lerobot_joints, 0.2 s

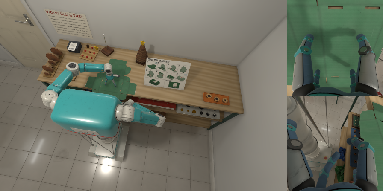R joints 8 55 -57 137 53 -44 93, 193 -95 800, 2 76 -65, 86 -34 -37, 126, tips 0 -98 106, 46 0 123, 0 85 116, 7 0 111. L joints 82 14 -84 70 -96 76 -63, 464 -13 830, 0 -2 -100, -71 -70 1, 126, tips 0 73 123, 73 0 123, 0 -73 123, -72 0 123. Torso joints 443. Base. Camera -317 -394 2176, 44 2 -90, 14 -99 5
{"right_j1.pos": 8.5, "right_j2.pos": 55.0, "right_j3.pos": -56.9, "right_j4.pos": 137.2, "right_j5.pos": 52.6, "right_j6.pos": -43.6, "right_j7.pos": 92.7, "right_grip.pos": 100, "right_thumb_x.pos": 0.0, "right_thumb_y.pos": -97.6, "right_thumb_z.pos": 105.6, "right_index_x.pos": 46.1, "right_index_y.pos": 0.0, "right_index_z.pos": 123.3, "right_middle_x.pos": 0.0, "right_middle_y.pos": 85.2, "right_middle_z.pos": 116.4, "right_ring_x.pos": 6.8, "right_ring_y.pos": 0.0, "right_ring_z.pos": 110.9, "left_j1.pos": 81.6, "left_j2.pos": 14.3, "left_j3.pos": -83.9, "left_j4.pos": 70.3, "left_j5.pos": -95.7, "left_j6.pos": 75.6, "left_j7.pos": -63.1, "left_grip.pos": 100, "left_thumb_x.pos": 0.0, "left_thumb_y.pos": 72.8, "left_thumb_z.pos": 123.1, "left_index_x.pos": 72.7, "left_index_y.pos": 0.0, "left_index_z.pos": 123.1, "left_middle_x.pos": 0.0, "left_middle_y.pos": -73.0, "left_middle_z.pos": 123.0, "left_ring_x.pos": -72.4, "left_ring_y.pos": 0.0, "left_ring_z.pos": 123.4, "t1.pos": 442.7, "forward.pos": 0.0, "left.pos": 0.0, "turn_left.pos": 0.0}

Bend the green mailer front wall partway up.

{"right_j1.pos": 9.1, "right_j2.pos": 51.0, "right_j3.pos": -58.0, "right_j4.pos": 134.3, "right_j5.pos": 50.7, "right_j6.pos": -44.7, "right_j7.pos": 92.9, "right_grip.pos": 100, "right_thumb_x.pos": 0.0, "right_thumb_y.pos": -98.2, "right_thumb_z.pos": 105.1, "right_index_x.pos": 46.2, "right_index_y.pos": 0.0, "right_index_z.pos": 123.5, "right_middle_x.pos": 0.0, "right_middle_y.pos": 85.2, "right_middle_z.pos": 116.7, "right_ring_x.pos": 7.2, "right_ring_y.pos": 0.0, "right_ring_z.pos": 110.9, "left_j1.pos": 80.8, "left_j2.pos": 18.7, "left_j3.pos": -84.6, "left_j4.pos": 78.4, "left_j5.pos": -96.9, "left_j6.pos": 75.3, "left_j7.pos": -59.2, "left_grip.pos": 100, "left_thumb_x.pos": 0.0, "left_thumb_y.pos": 72.7, "left_thumb_z.pos": 123.1, "left_index_x.pos": 72.8, "left_index_y.pos": 0.0, "left_index_z.pos": 123.1, "left_middle_x.pos": 0.0, "left_middle_y.pos": -72.8, "left_middle_z.pos": 123.1, "left_ring_x.pos": -72.8, "left_ring_y.pos": 0.0, "left_ring_z.pos": 123.1, "t1.pos": 442.6, "forward.pos": 0.0, "left.pos": 0.0, "turn_left.pos": 0.0}
